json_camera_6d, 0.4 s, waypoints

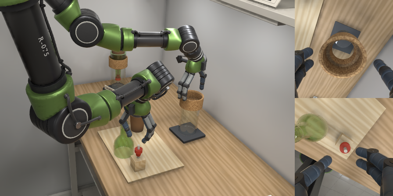R -33 123 1083, 0 89 46, 91 19 -36, 42, tips 0 -30 146, 12 29 147, -12 29 147. L 175 -27 1268, -5 88 47, 70 -31 65, 107, tips 0 63 145, 12 -62 147, -12 -62 147. Camera 778, 5 -88 -48
{"right": {"position": [-0.033, 0.123, 1.083], "rotation": [0.409, -0.424, 0.808, 0.913, 0.188, -0.363], "gripper": 0.042, "thumb": [0.000, -0.030, 0.146], "index": [0.012, 0.029, 0.147], "middle": [-0.012, 0.029, 0.147]}, "left": {"position": [0.175, -0.027, 1.268], "rotation": [-0.716, -0.359, 0.599, 0.697, -0.311, 0.646], "gripper": 0.107, "thumb": [0.000, 0.063, 0.145], "index": [0.012, -0.062, 0.147], "middle": [-0.012, -0.062, 0.147]}}

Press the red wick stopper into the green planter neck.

{"right": {"position": [-0.032, 0.124, 1.083], "rotation": [0.417, -0.416, 0.808, 0.909, 0.196, -0.368], "gripper": 0.042, "thumb": [0.000, -0.030, 0.145], "index": [0.012, 0.029, 0.147], "middle": [-0.012, 0.029, 0.147]}, "left": {"position": [0.162, -0.068, 1.284], "rotation": [-0.715, -0.367, 0.595, 0.697, -0.310, 0.647], "gripper": 0.108, "thumb": [0.000, 0.063, 0.145], "index": [0.012, -0.062, 0.147], "middle": [-0.012, -0.062, 0.146]}}
